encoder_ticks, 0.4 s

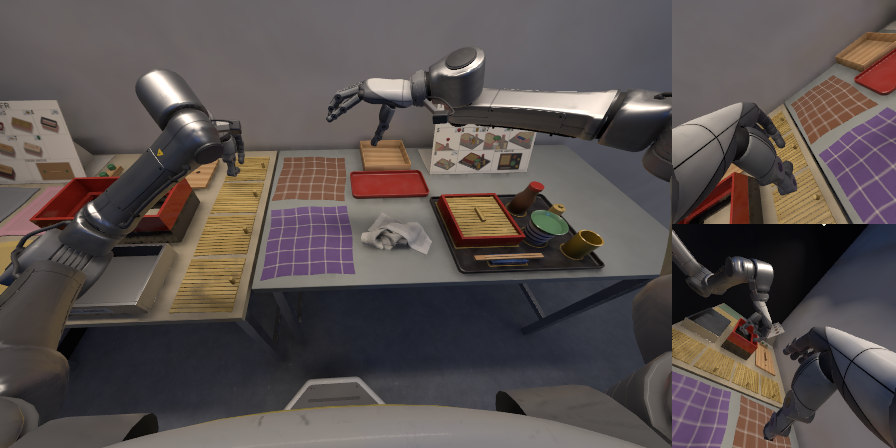R joints 81 65 -83 94 -21 29 104, 662 -75 1167, 20 46 -87, 20 85 49, 104, tips 9 -10 133, 25 113 135, 6 113 135, -11 113 132. L joints 47 45 -30 122 42 -102 55, 644 220 1082, 0 0 -100, -100 2 0, 12, tips 16 -31 122, 18 -71 124, 7 -47 80, -11 -43 71. Torso joints 758. Base. Head -3 50. Camera 133 -4 1452, 64 -3 -77, -5 -100 0
2964,2789,1107,3116,1804,2377,3230,104,9,-10,133,25,113,135,6,113,135,-11,113,132,2580,2564,1711,3437,2523,888,2673,12,16,-31,122,18,-71,124,7,-47,80,-11,-43,71,758,0,0,2048,2015,2617

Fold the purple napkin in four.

2933,2713,1115,3212,1981,1997,3223,104,8,-10,134,25,112,135,7,113,135,-11,113,132,2581,2564,1712,3438,2524,887,2673,13,17,-30,122,18,-71,124,7,-47,80,-11,-43,71,757,0,0,2048,2016,2617
